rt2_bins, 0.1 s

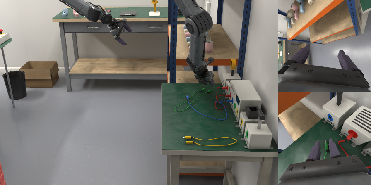R 414 -266 63, 68 19 -71, 27 -96 0, 30. L 212 269 257, 71 0 -71, -66 -35 -66, 94. Base. Camera -935 -1464 833, 53 74 -42, 81 -59 -2

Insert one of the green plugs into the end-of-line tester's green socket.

0 127 128 124 128 128 128 187 128 128 128 128 128 128 0 128 128 128
